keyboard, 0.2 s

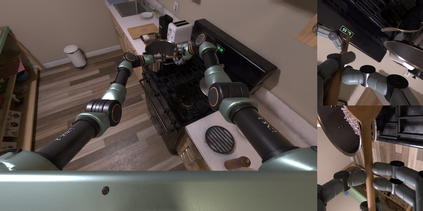R 102 488 680, -51 70 51, 21 67 -71, 7, tips 0 -13 130, 12 10 131, -12 11 131. L 13 487 665, 72 35 60, -68 50 54, 0, tips 0 -24 118, 12 -29 146, -12 -32 146. Base. Head 0 57. Camera 1692, 0 84 54, 100 0 0

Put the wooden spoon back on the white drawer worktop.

R> x7 thumb 0 6 -2 index 0 -4 -2 middle 0 -4 -2
